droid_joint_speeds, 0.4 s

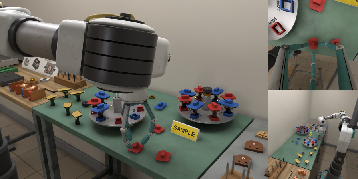R joints 93 85 -104 123 -98 78 -39, 349 -341 36, -1 0 -100, -20 -98 0, 40, tips 0 -26 200, 23 13 199, -23 13 199. Torso joints 328. Base. Camera -133 -880 496, 62 69 -36, 73 -68 -3

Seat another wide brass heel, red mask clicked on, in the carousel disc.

[-0.05, -0.02, -0.02, -0.02, -0.04, -0.05, 0.01, 0.86, 0.000, 0.016, 0.000, -0.012, -0.006, 0.000, 0.012, -0.006, 0.000, 0.000, 0.000, 0.000, 0.000]
